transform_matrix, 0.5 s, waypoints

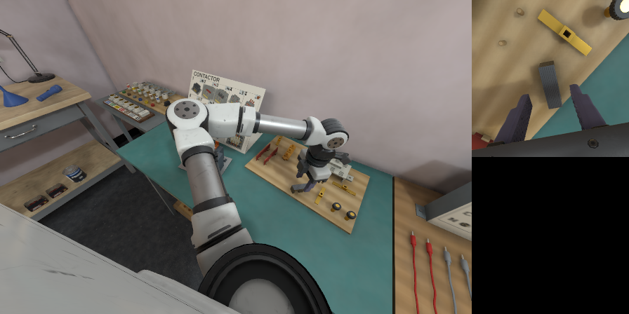R 637 -96 67, 0 1 -100, -88 -48 -1, 52. Base. Head 20 47. Camera 245 27 552, 64 23 -73, 34 -94 0
matrix: 0.484 -0.875 0.003 0.637 -0.875 -0.484 0.008 -0.096 -0.005 -0.006 -1.000 0.067; gripper: 0.052
base: 0.000 0.000 0.000
head: 0.345 0.820

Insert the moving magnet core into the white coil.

matrix: 0.463 -0.886 0.007 0.637 -0.886 -0.463 0.000 -0.098 0.004 -0.006 -1.000 0.055; gripper: 0.034
